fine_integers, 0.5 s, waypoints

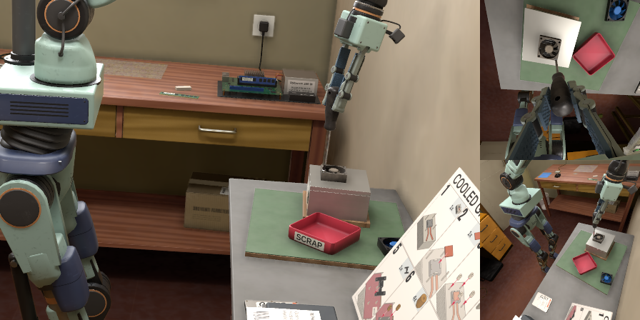R 605 -86 275, -24 -9 -97, 31 -95 1, 30. Base. Camera 226 -1705 708, 11 94 -34, 99 -8 8
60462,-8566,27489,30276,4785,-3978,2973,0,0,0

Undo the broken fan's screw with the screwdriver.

60121,-8311,27499,22756,18844,-2843,27,-2,1,-1
